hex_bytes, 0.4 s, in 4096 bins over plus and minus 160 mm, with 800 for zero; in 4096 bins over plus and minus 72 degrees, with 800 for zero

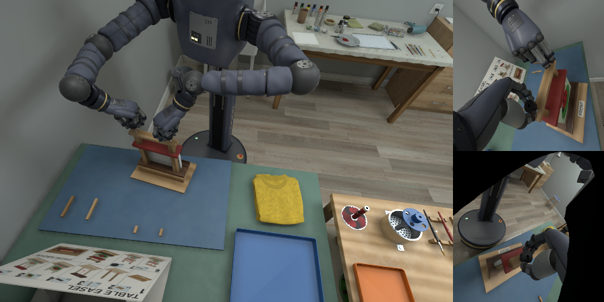R -302 607 566, 0 100 0, 91 0 41, 21, tips 14 29 124, 24 65 125, 6 66 125, -10 43 56, -22 42 51. L -167 609 526, 0 100 0, 88 0 48, 21, tips 15 -29 124, 24 -64 125, 6 -65 125, -10 -43 56, -22 -42 51. Base. Camera 922, 5 80 60, 100 -6 0

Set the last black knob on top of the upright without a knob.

7F3802869800800800EDE7F68317EC7FA7E67F980080080080080080080080080080981B83A800800800F08800800800800800800800800800800800800800800800800800800
